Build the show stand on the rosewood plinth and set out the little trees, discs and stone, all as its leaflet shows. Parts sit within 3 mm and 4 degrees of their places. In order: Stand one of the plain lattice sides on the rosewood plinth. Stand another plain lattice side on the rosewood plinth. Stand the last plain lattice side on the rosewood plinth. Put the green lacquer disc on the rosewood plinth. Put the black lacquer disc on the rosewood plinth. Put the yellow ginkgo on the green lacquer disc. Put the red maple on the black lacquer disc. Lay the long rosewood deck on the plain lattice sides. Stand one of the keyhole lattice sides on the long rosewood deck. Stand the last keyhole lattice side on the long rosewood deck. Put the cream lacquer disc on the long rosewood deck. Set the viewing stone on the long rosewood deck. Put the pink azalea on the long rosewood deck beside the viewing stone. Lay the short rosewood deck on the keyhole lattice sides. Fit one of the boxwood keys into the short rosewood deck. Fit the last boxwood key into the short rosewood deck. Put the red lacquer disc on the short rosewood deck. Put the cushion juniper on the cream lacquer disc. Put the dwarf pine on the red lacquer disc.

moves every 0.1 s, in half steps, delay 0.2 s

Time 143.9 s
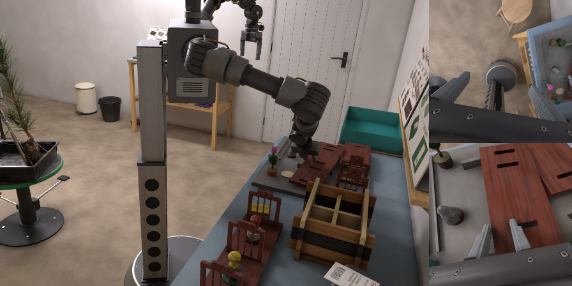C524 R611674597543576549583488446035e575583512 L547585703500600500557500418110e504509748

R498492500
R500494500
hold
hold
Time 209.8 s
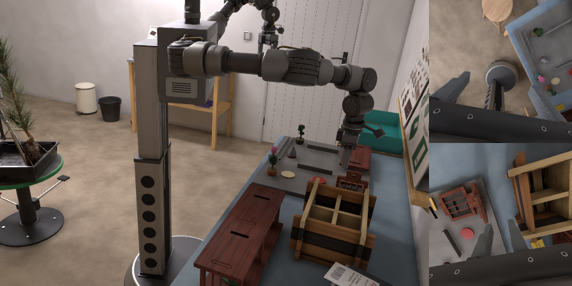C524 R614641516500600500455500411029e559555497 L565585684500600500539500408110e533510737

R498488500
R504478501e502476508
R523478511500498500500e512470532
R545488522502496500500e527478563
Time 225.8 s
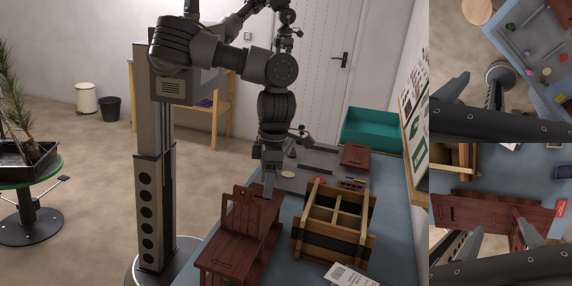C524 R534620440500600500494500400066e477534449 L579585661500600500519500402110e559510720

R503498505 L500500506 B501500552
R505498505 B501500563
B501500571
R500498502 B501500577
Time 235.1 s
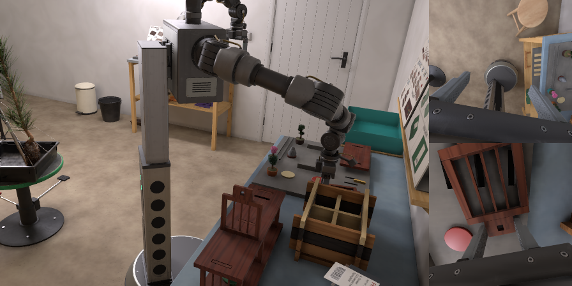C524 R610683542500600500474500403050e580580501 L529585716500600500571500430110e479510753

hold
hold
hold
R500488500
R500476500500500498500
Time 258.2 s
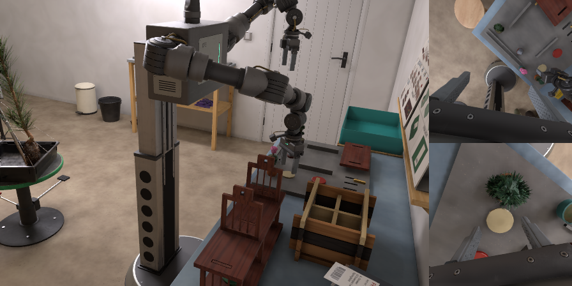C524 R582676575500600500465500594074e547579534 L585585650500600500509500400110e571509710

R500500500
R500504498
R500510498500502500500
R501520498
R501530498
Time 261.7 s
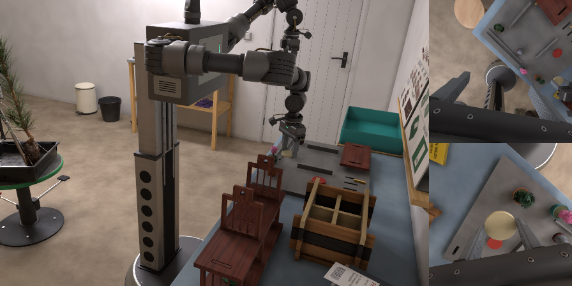C524 R574649557501600501457500590057e545555509 L585585650500600500509500400110e571510710

R452442403500486502500e447446406
R455440404500486502500e442448410
R454440402500486500500e434448414
R454440400500486500500
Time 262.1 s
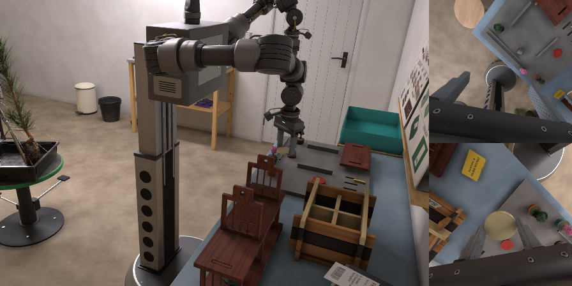C524 R565637538501600500449500586057e535543491 L585585650500600500509500400110e571510710

R454440402500486500500
R454440402499486502500
R455442404499486502500
R455442404500486502500e412446446
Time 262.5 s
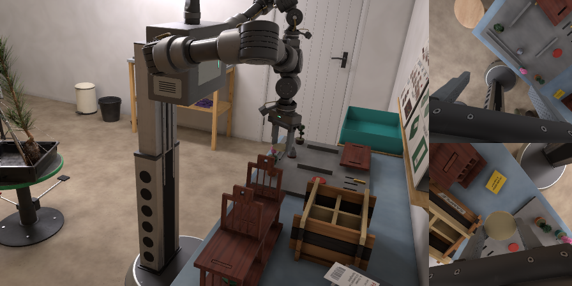C524 R557627521501600501442500581057e520534475 L585585650500600500509500400110e571510710

R454440402500486500500e406436454
R455438404500486500500e405444460
R456432410498488500500
R460424415498488500500
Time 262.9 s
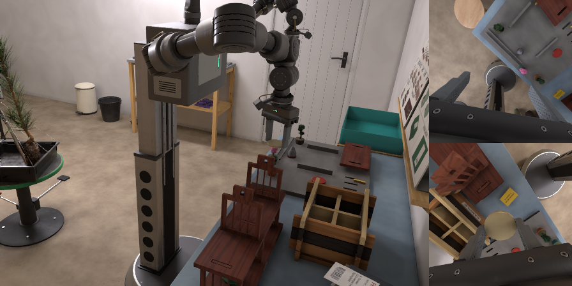C524 R547614500501600501433500575057e501523464 L585585650500600500509500400110e571510710

R467412428498490500500e422442493
R471408435500492502500e429438504
R467428428500490502500e432458499
R459462411498488500500e431482489
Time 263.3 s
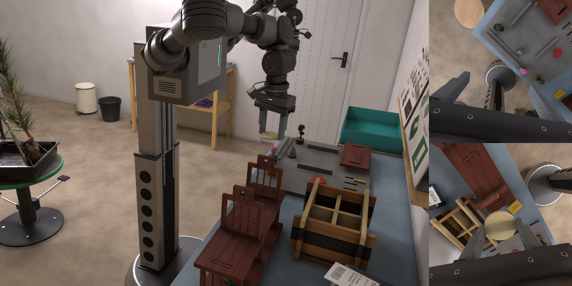C524 R540598485501600501428500569057e485513461 L585585649500600500509500400110e571510710

R453500396498486500500e433498482
R452526393498486500500e440516476
R451540391500484500500e447534470
R452542395500484500500e451544469
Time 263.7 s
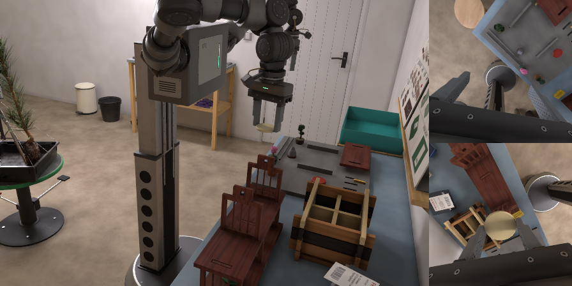C524 R533594469500600501423500564057e472513458 L585585650500600500509500400110e571510710

R453540396498486500500
R451542397498486500500
R451540397498486500500
R450542395498484500500
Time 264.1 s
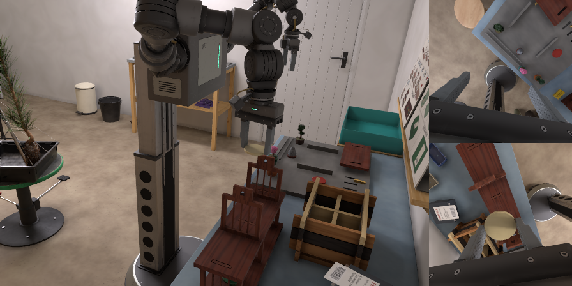C524 R523602448500600501417499555057e463521452 L585585650500600500509500400110e571510710

R452544393498484499500
R455548398498486499500
R466568422498490500500e491558482
R476592448498492500500e499570480
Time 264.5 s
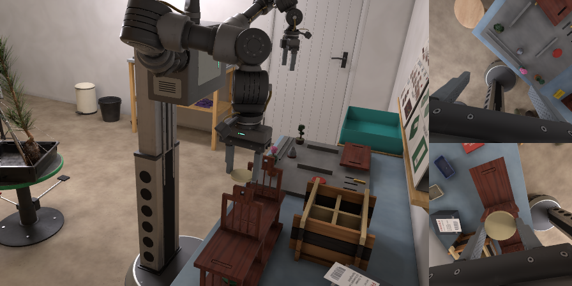C524 R514610428501600501411500546057e458528449 L585585650500600500509500400110e571510710

R490612476e503578481
R498614490e504576484
R502600500e503568489
R500582500e504552493
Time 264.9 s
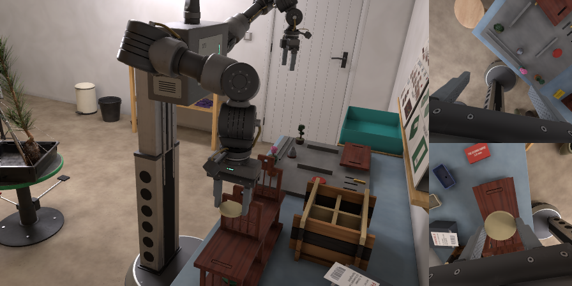C524 R510628419500600501409499542057e459542446 L585585650500600500509500400110e571510710

R502558501e507538496
R500534502
R500516502
hold
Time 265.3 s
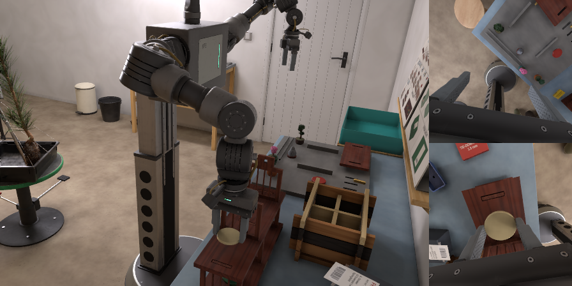C524 R510643419500600501409500542057e460550445 L585585650500600500509500400110e571510710

hold
hold
R502510501
R504520501
R506530500
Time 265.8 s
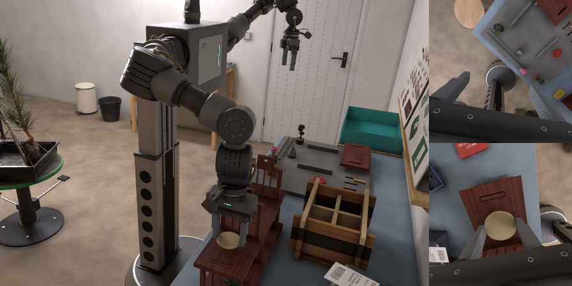C524 R510644419501600501409500542057e460551445 L585585650500600500509500400110e571510710

R506530499e510522499
R504524499e506524500
R500516500
hold
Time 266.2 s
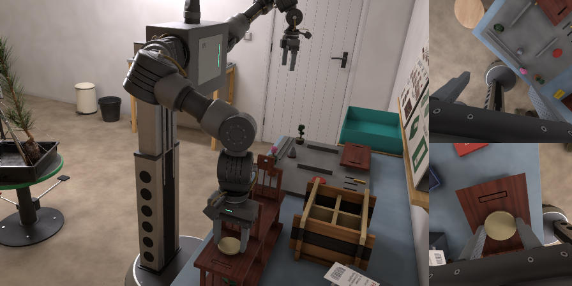C524 R511651419500600501409500542057e462555445 L585585650500600500509500400110e571510710

R500502502
hold
R500502500500500502500
hold
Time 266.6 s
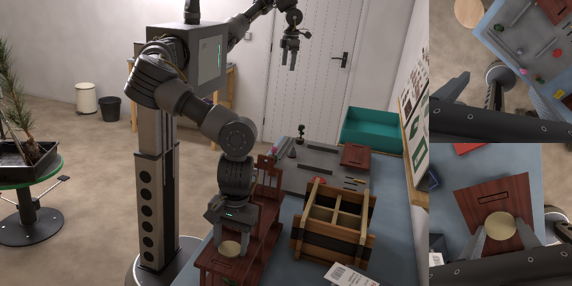C524 R511651419500600501409500542057e462556445 L585585650500600500509500400110e571510710

hold
hold
R500502500500500500513
hold
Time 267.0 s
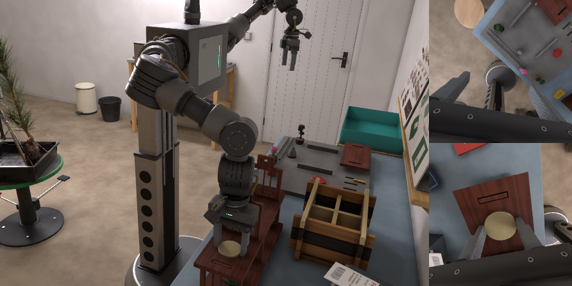C524 R511651419500600501409500542057e462556445 L585585650500600500509500400110e571510710

hold
hold
hold
R500498502
hold
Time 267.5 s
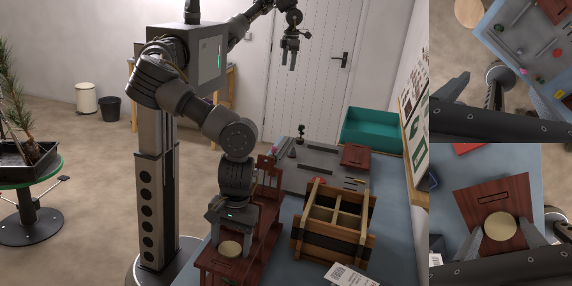C524 R511652419500600501409499542070e462556445 L585585650500600500509500400110e571510710

hold
hold
R500488500
R500472500
R500450500
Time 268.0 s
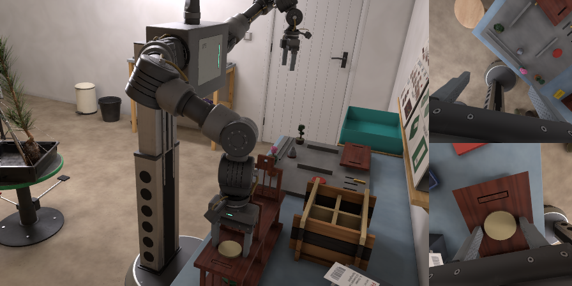C524 R511651419500600501409499542070e462555445 L585585650500600500509500400110e571510710

R500434500498500500500
R500424500
R501418504498500500490
R508412515e495452505
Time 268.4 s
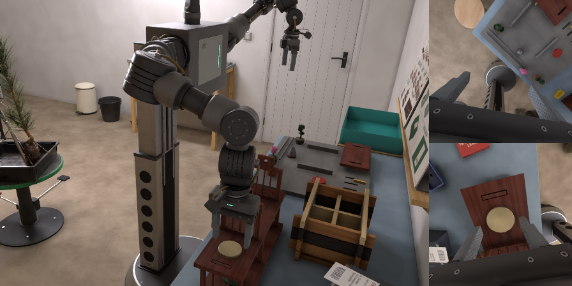C524 R511641419500600500409500542070e460551445 L585585650500600500509500400110e571510710

R516404529500498500500e502442508
R526400545500494500500e509430512
R532408560500494502500e512432515
R542430576500492502500e523438517
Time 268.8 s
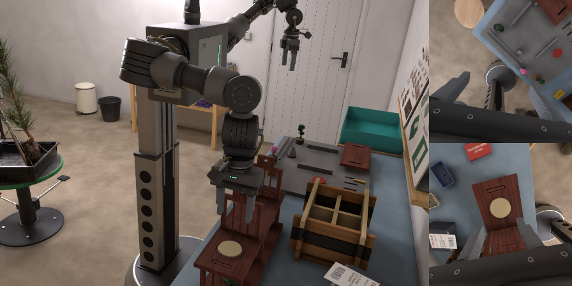C524 R513623422500600499409501541060e459540446 L585585649500600500509500400110e571510710

R550454590502490501500e531454515
R554478598502490500500e540470512
R559490602502490500500e548466517
R558496605500490500500e554466519
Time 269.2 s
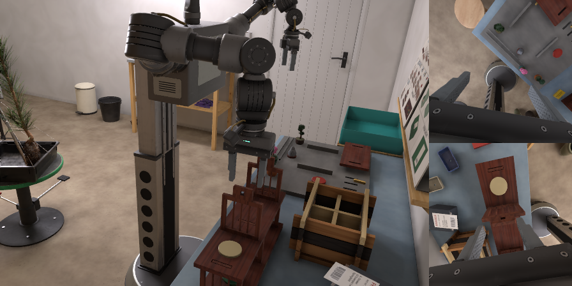C524 R523610440500600499406500535060e464530449 L585585650500600500509500400110e571510710

R558496605500488500500e563472521
R558496607502488500500e568480522
R558498607502488500500e570482525
R558498605502488500500e576484530
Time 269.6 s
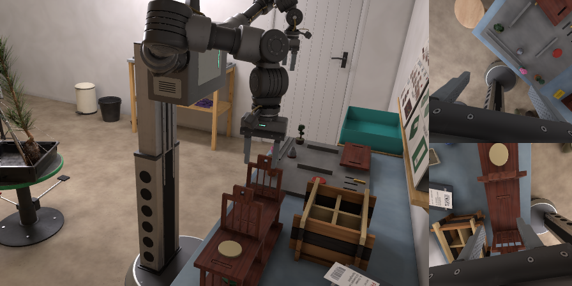C524 R533610458500600499404500529060e476525453 L585585650500600500509500400110e571510710

R560498604502488500500e579484535
R560502604502490500500e582488539
R557510603502490500500e583494543
R554528598502490500500
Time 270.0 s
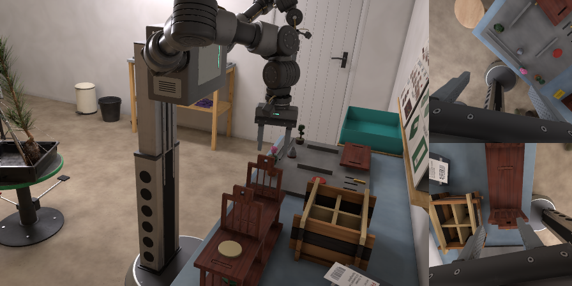C524 R545609481500600499402500521060e491521460 L585585650500600500509500400110e571510710

R551546592502490500500
R550558590500490500500
R550560588500490500500
R550560588500490500500
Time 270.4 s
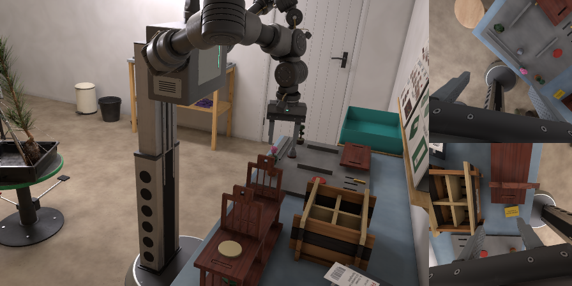C524 R554615497500600500401500515060e508525469 L585585650500600500509500400110e571510710

R550558588501490498500
R550558590501490498500
R550560588500492500500
R550562590500492500500
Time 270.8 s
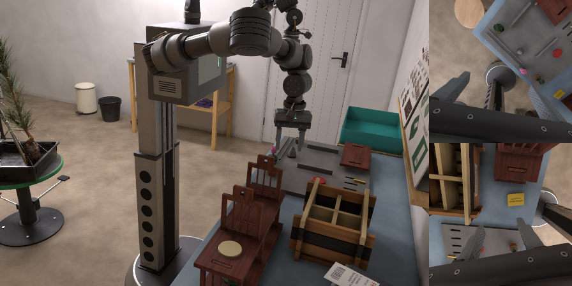C524 R564627515500600500400500508060e524533480 L585585650500600500509500400110e571510710

R550560588500490498500
R549560587501490498500
R547564587500490498500
R547566585500492500500e549554593
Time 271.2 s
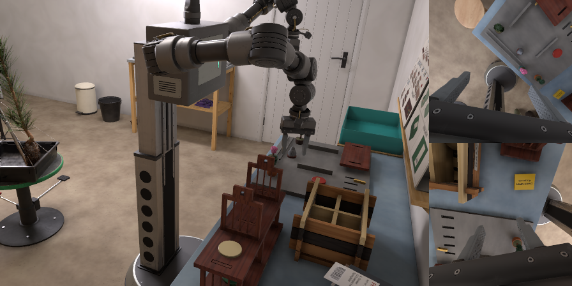C524 R575641534499600500400499501060e538543496 L585585650500600500509500400110e571510710

R546568583500492500500e543552594
R545568579500492498500e535554594
R543566578500490498500e529556596
R535558565500492498500
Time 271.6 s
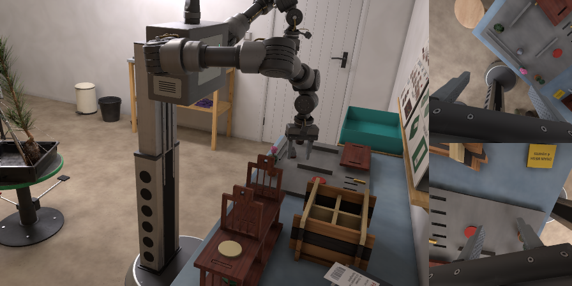C524 R584654551499600500400499496060e546554514 L585585650500600500509500400110e571509710

R530544554501494498500
R522532536
R514520521500498500500
R506510509
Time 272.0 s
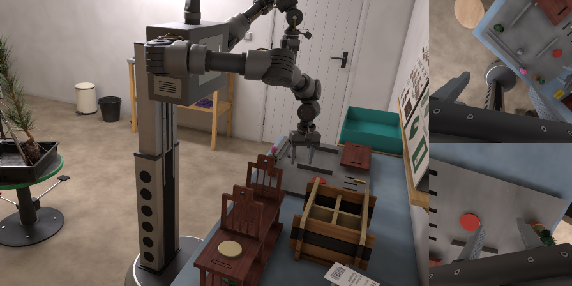C524 R591664562500600500400500491060e549563529 L585585650500600500509500400110e571510710

hold
hold
hold
B500500504
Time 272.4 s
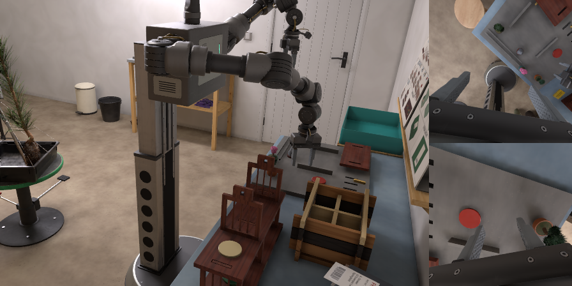C524 R591665564499600500400499491060e549564532 L585585650500600500509500400110e571510710

B500500515
B500500531
R499498504 L499500504 B500500547
R500498506 B500500560
R500498506 L498500507 B500500570
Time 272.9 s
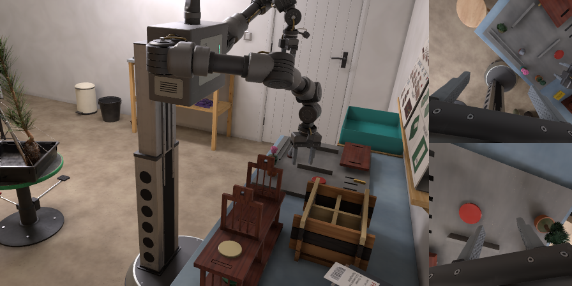C524 R594665570499600500401499485060e554564538 L583585656500600500515500401110e563510717

B500500573
B500500574
L498498499 B500500569
R500500498 B500500562
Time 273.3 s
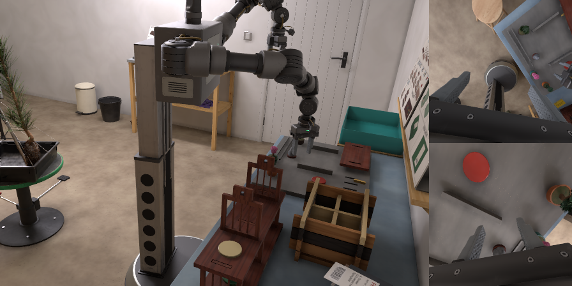C524 R598665600500600499407499464060e566564558 L568585682500600500536500407110e538510735

L500500498 B500500549
R500500498 B500500535
R501500496 L503500495 B500500519
hold
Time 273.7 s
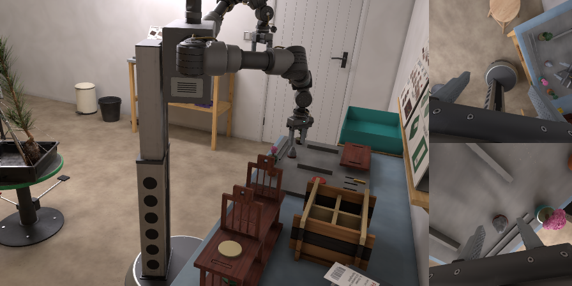C524 R597665620500600499413499450060e572564573 L556585696500600500550499413110e518510744

R502500493
hold
hold
hold
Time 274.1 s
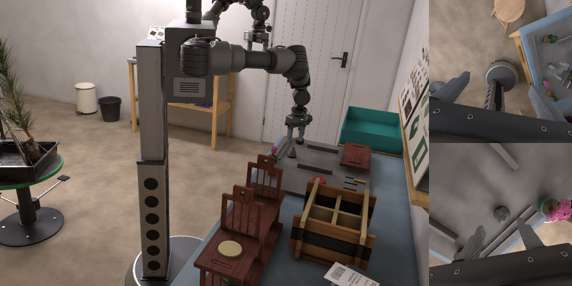C524 R597665621500600499414499449060e573564574 L555585696500600500551500414110e517510745

R495510503
R493524506
R493536504e493538504
R495542503e493548504
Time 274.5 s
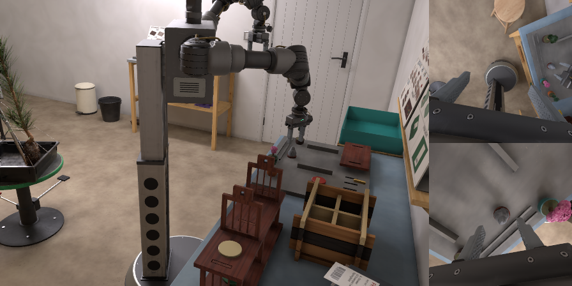C524 R597667621500600499414499449060e572566574 L555585696500600500551500414110e517510745

R496544501e491540504
R499546502e490538509
R500542500e489538507
R500542498e486544503
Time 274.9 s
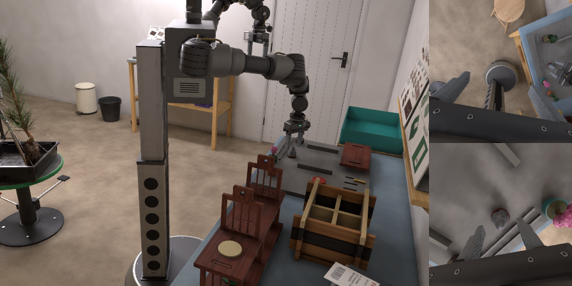C524 R596674622499600500414499449060e571574576 L555585696500600500551500414110e517510745

R502534500
R500528500
R500514500
hold
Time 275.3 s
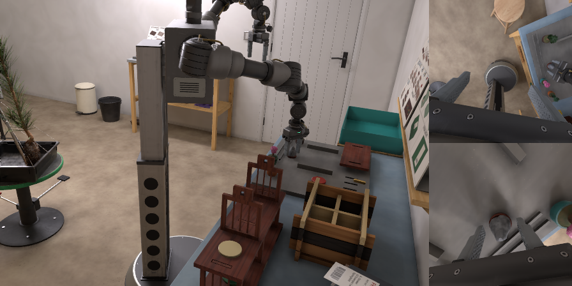C524 R596682622499600499414499449060e568581578 L555585696500600500551500414110e517510745

hold
R500500500502500500460
R500500500502500500460
R500500498500500500460
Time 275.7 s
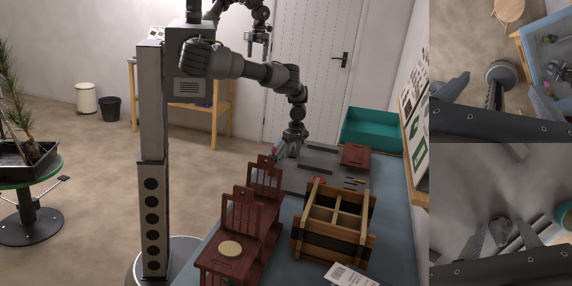C524 R596683622500600500414500449060e569582577 L555585696500600500551500414110e517510745

R498500500500500500460
R498500500500500500490
R498500500500500500490
R500500500500500500490
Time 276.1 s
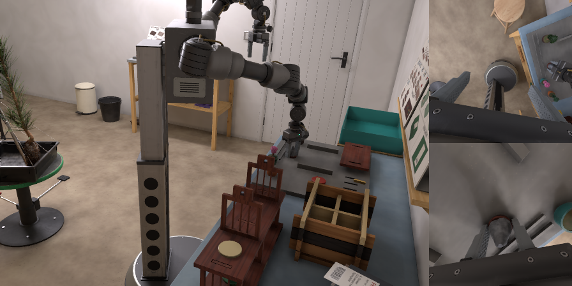C524 R596683622500600500414500449043e569582577 L555585696500600500551500414110e517510745

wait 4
R500488498
R499476496500496500500
R499462480500488500500
R499458463500480500500
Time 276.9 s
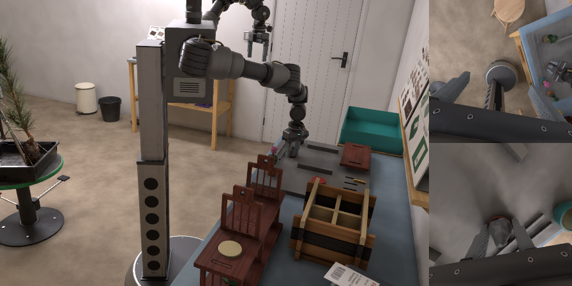C524 R596680621500600500415500448043e570580576 L555585696500600500551500414110e517510745

R497464447500472500500
R495476441500468500500
R494486446500470500500
R495492456500476502500
